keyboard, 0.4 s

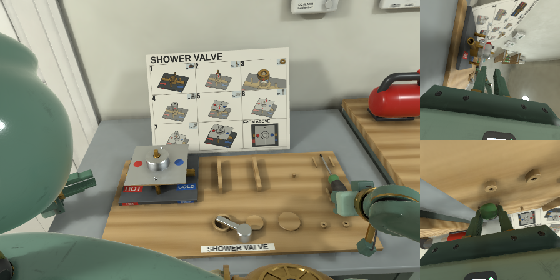R 296 563 472, 0 68 73, -100 0 -1, 32. L -313 497 496, 90 0 43, 0 -100 0, 18. Base. Camera 599, -3 62 78, 100 5 0

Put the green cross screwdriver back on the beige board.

R> a1 f3 z16
